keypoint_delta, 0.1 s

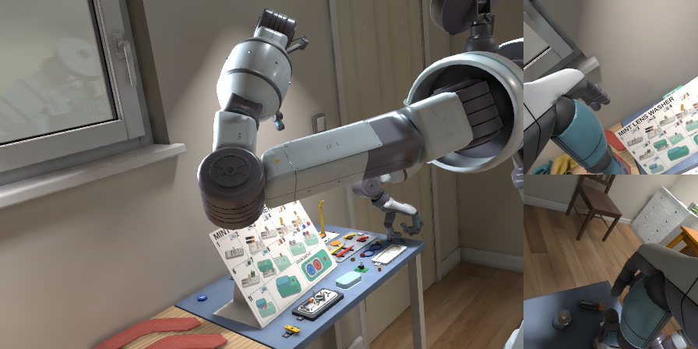R 420 710 1633, 5 100 -1, 100 -5 -2, 11, tips 24 36 133, 26 81 135, 9 54 93. L -33 180 1259, 0 100 0, 73 0 -68, 119, tips 22 14 152, 30 -130 154, 6 -130 154. Base. Camera 740, -3 24 97, 99 14 0

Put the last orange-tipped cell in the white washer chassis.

R500501501505500501496500501t500500500m500500500 L500500500 B500500500
